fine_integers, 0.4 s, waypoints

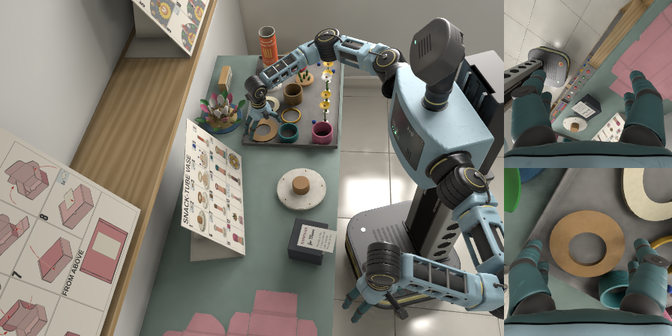R 496 -409 30, 0 0 -100, -92 -39 -1, 112, tips 19 -70 129, 19 71 129, -19 71 128, -19 -71 129. L 369 429 297, 0 0 -100, 96 28 0, 112, tips 19 66 131, 19 -66 131, -19 -66 131, -19 66 131. Base. Camera 579 726 1362, 0 -58 -81, -97 19 -14
49628,-40938,3008,-26160,17313,-37,11170,1858,-7047,12858,1857,7066,12861,-1857,7105,12837,-1857,-7064,12865,36872,42873,29700,-18890,-25081,10,11170,1855,6610,13105,1857,-6608,13104,-1857,-6608,13104,-1857,6613,13102,0,0,0

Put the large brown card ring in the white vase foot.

49695,-40916,1665,-26143,17300,-71,11170,1858,-7068,12849,1857,7058,12902,-1857,7108,12889,-1857,-7057,12897,36870,42865,29699,-18890,-25077,11,11170,1856,6610,13104,1857,-6608,13104,-1857,-6608,13104,-1857,6614,13102,-4,8,1
